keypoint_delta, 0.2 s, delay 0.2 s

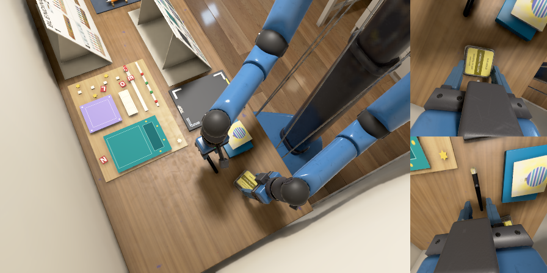R 77 950 343, 0 100 0, 86 0 51, 34. L 227 989 242, -30 90 30, 70 0 71, 63. Base. Camera 1022, 6 92 39, 100 -6 0

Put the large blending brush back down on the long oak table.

R500500500 L500503500508499509490499490 B500500500
